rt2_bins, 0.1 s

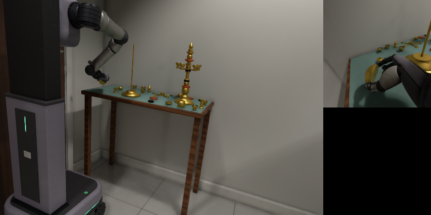R 493 75 842, 60 59 -54, 70 -72 0, 34, tips 12 8 104, 13 71 105, 5 38 53, -8 36 47. Base. Camera -802 -899 1089, 90 35 -25, 38 -92 10

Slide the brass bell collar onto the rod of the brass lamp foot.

0 128 129 124 133 122 123 195 128 128 128 128 128 128 128 128 128 128 128 128 128 128 128
